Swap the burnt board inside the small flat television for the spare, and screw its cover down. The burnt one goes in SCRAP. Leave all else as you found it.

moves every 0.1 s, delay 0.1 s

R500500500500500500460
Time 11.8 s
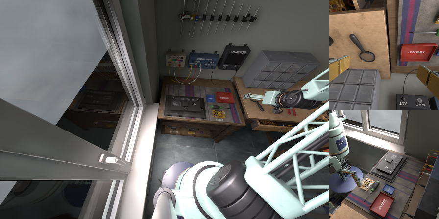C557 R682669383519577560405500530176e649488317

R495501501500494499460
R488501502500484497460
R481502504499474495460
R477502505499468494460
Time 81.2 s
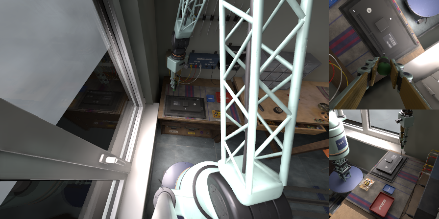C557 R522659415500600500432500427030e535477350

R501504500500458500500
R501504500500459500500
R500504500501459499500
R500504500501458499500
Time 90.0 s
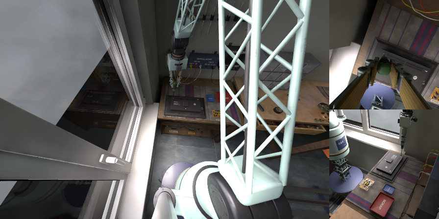C557 R522659415500600500595500531030e534478350

R500502500500458500500
R500502499500458500500
R499502499500459500500
R499502499500458500500
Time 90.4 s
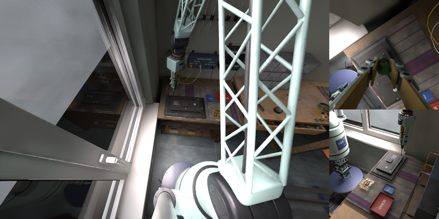C557 R522659415500600500560500580030e534477349

R500502499500458500500
R500502500500458500500
R500502499500458500500
R500502499500458500500
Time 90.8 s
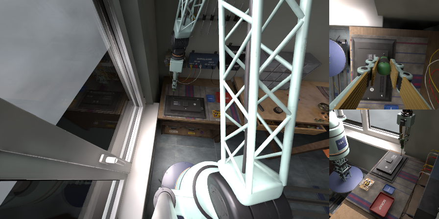C557 R522659415500600500510500599030e534477349

R500502499500458500500
R500502499500458500500
R500502499500461500500
R500502500500475500500
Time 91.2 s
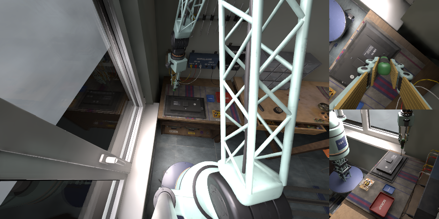C557 R522659414500600500445500584030e534477349

hold
hold
hold
R500499500
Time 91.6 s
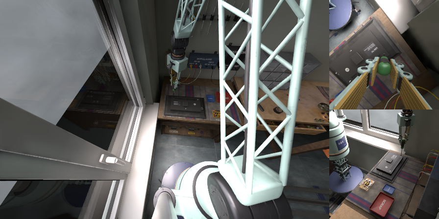C557 R522659415500600500439500579030e534477349

R500496500500502500500
R500495500500517500500
R500497500500533500500
R500500501500540500500
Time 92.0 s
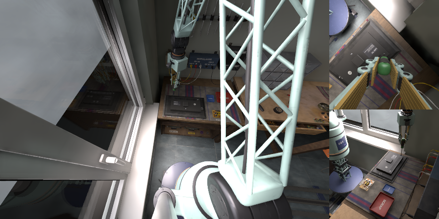C557 R522658414500600500461500592030e534476348

R500500501500541500500
R500499501500541500500
R500500501500541500500
R500500500500542500500
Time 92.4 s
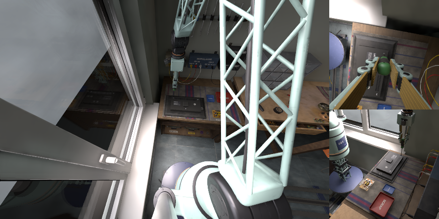C557 R522658415500600500521500598030e534477349

R500500500500542500500
R500499501500541500500
R500500501500541500500
R500500501500541500500
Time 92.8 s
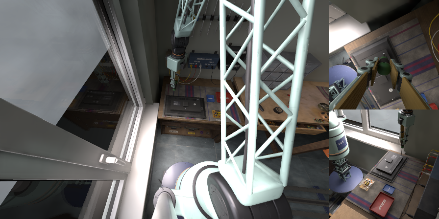C557 R522658415500600500574500567030e534477349

R501500500500541500500
R501500500500541500500
R501500500500542500500
R501500500500542500500
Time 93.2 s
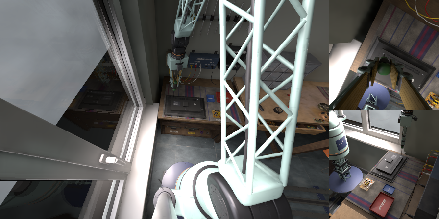C557 R522658415500600500599500511030e534477349

R501499500500542500500
R500500500500541500500
R500500500500541500500
R500500500500541500500
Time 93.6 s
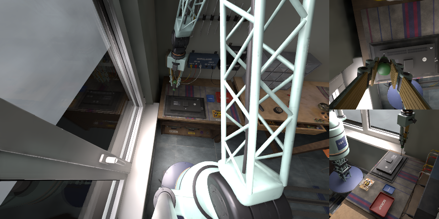C557 R522658415500600500587500450030e535477349

R501499499500541500500
R501499499500542500500
R501500499500542500500
R500500500500541500500
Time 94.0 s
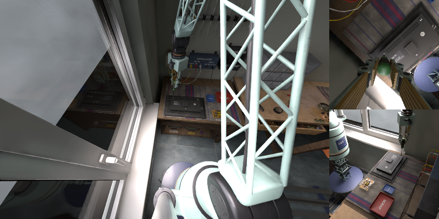C557 R523658415500600500548500412030e535476349

R500500500500541500500
R500500499500541500500
R500500499500542500500
R500500499500542500500
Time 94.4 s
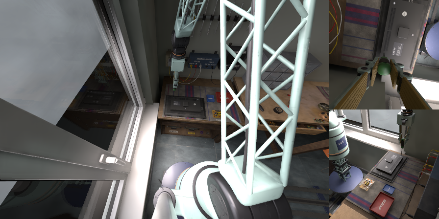C557 R523658415500600500480500402030e535476349

R500500499500541500500
R500500499500541500500
R499500499500541500500
R499501500500541500500
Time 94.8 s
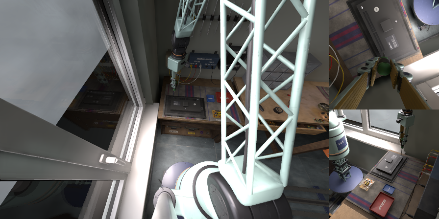C557 R523658414500600500427500432030e535476348

R499503500500531500500
R500505500500511500500
R500504500500490500500
R501502500500472500500
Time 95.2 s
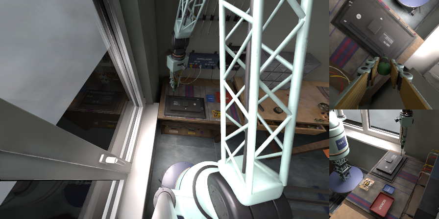C557 R522659414500600500415500448030e534477349

R501502500500461500500
R501502500500458500500
R500502501500458500500
R500502501500458500500
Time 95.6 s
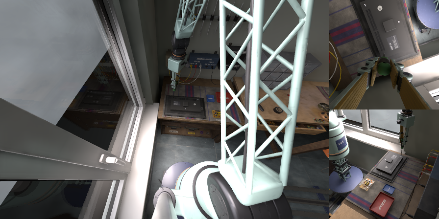C557 R523659415500600500458500409030e535477349

R500502501500458500500
R500502500501458500500
R500502500501458500500
R500502501500458500500
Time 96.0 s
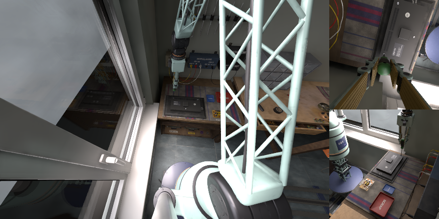C557 R523659415500600500518500402030e535477349

R500502501500458500500
R500502501500458500500
R500502500501458500500
R499502501500459500500
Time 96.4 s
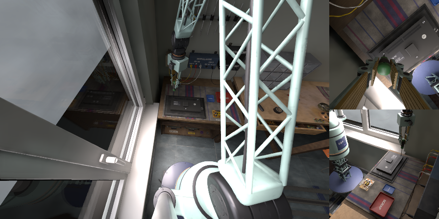C557 R523659415500600500572500430030e535477349

R499502501500458500500
R499502500500458500500
R499502500501458500500
R499502500500458500500
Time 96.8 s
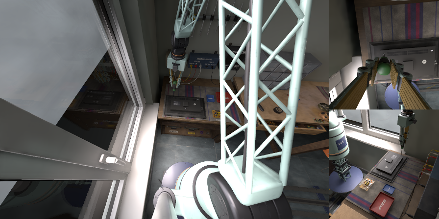C557 R522659415500600500597500477030e534478350

R499502501500457500500
R499502500500458500500
R500502499501458501500
R500503500500458500500
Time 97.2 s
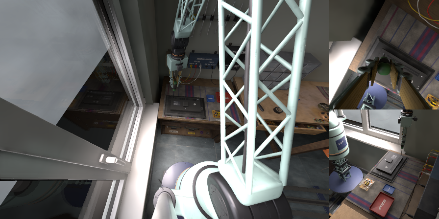C557 R522659415500600500589500545030e534477349

R500503500500458500500
R499503499500458500500
R499503499501458500500
R500503499500458500500
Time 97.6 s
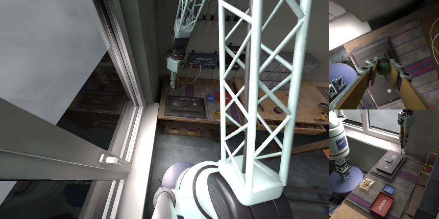C557 R522659415500600500547500588030e534477349

R500503500500458500500
R500503499500458500500
R500503499501458500500
R500503499500458500500
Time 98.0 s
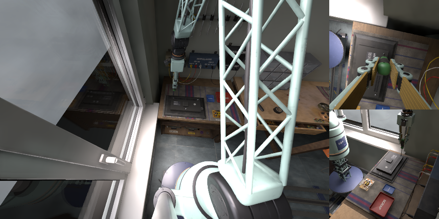C557 R522659415500600500487500599030e534477349

R500503499500458500500
R500503499500460500500
R500503499500475500500
R500503500500490500500
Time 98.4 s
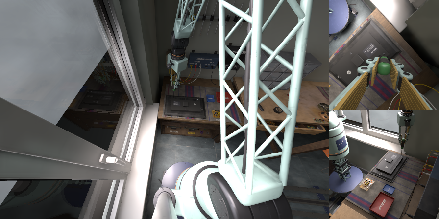C557 R522659414500600500440500580030e534477349

hold
hold
R500499500
R500496500500503500500
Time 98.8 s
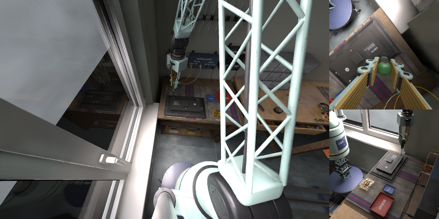C557 R522659414500600500439500579030e534477349

R500495500500517500500
R500497500500533500500
R500499501500540500500
R500500501500541500500
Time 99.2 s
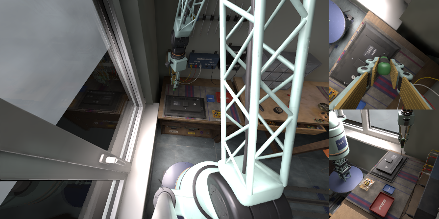C557 R522658414500600500475500597030e534476348

R500500501500541500500
R500500501500541500500
R500500501500542500500
R500500500500542500500
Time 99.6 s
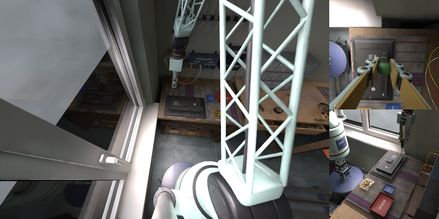C557 R522658415500600500536500593030e534477349

R500500500500541500500
R501499501500541500500
R501499501500541500500
R501500500500541500500
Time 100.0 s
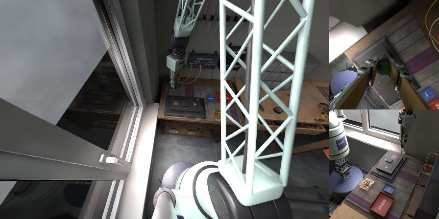C557 R522658415500600500584500554030e534477348

R500500500500541500500
R500500500500542500500
R501500500500542500500
R501500500500541500500
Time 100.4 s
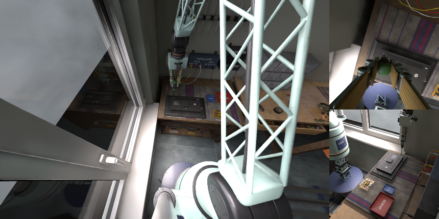C557 R522658415500600500600500495030e534477349

R501500500500541500500
R500500500500541500500
R500500500500542500500
R501500500500541500500
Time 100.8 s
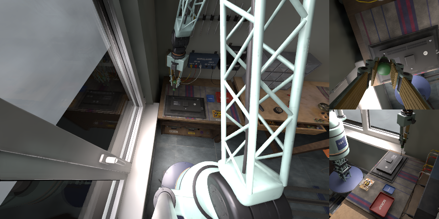C557 R522658415500600500578500437030e535477349

R501499499500541500500
R501499499500542500500
R500500499500542500500
R500500499500541500500
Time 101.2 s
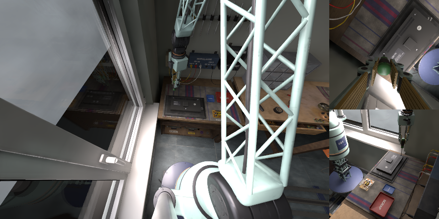C557 R523658415500600500527500404030e535476348

R500500499500541500500
R500499499500541500500
R500500500500542500500
R500500500500542500500
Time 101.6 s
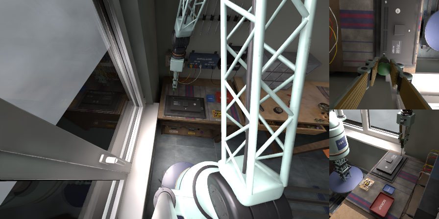C557 R523658415500600500465500406030e535476348

R499500499500541500500
R499501499500541500500
R499501499500541500500
R500503500500531500500
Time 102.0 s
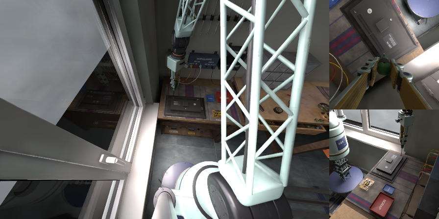C557 R522658414500600500417500444030e535476348

R500505500500511500500
R500505500500490500500
R500502500500472500500
R501502500501462500500
